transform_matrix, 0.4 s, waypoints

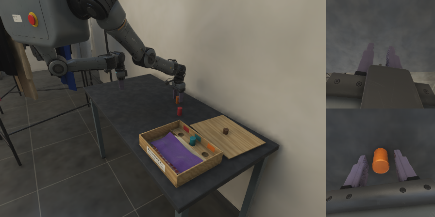R 599 -324 795, 0 0 -100, 49 87 0, 53. L 450 39 868, 4 4 -100, -70 -71 -6, 28. Base. Camera -553 -801 1402, 78 40 -48, 46 -89 1
right matrix: -0.870 0.493 0.000 0.599 0.493 0.870 0.003 -0.324 0.002 0.003 -1.000 0.795; gripper: 0.053
left matrix: 0.711 -0.702 0.041 0.450 -0.703 -0.710 0.038 0.039 0.002 -0.056 -0.998 0.868; gripper: 0.028
base: 0.000 0.000 0.000

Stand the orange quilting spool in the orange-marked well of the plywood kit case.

right matrix: -0.870 0.493 0.002 0.600 0.493 0.870 0.003 -0.323 0.000 0.003 -1.000 0.793; gripper: 0.048
left matrix: 0.711 -0.702 0.040 0.450 -0.703 -0.710 0.038 0.039 0.002 -0.055 -0.998 0.868
